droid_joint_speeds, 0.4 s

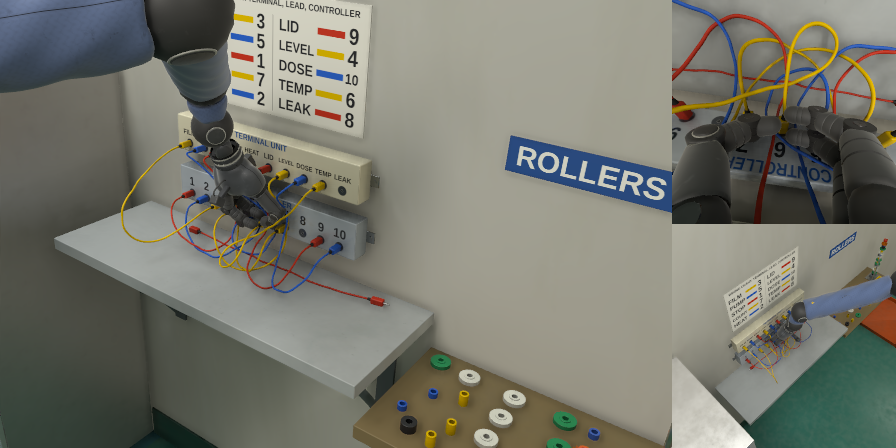R joints 102 27 -121 90 -51 -13 50, 964 -146 95, 45 1 -89, -19 98 -8, 4, tips 0 -15 159, 15 9 160, -15 13 161. Torso joints 725. Base. Camera 163 -1105 697, 66 61 -43, 70 -72 5

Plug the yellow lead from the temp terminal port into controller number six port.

[0.00, 0.02, 0.01, 0.05, -0.01, -0.04, 0.01, 1.00, 0.000, 0.000, 0.000, 0.000, 0.000, 0.000, 0.000, 0.000, 0.000, 0.000, 0.000, 0.000, 0.001]
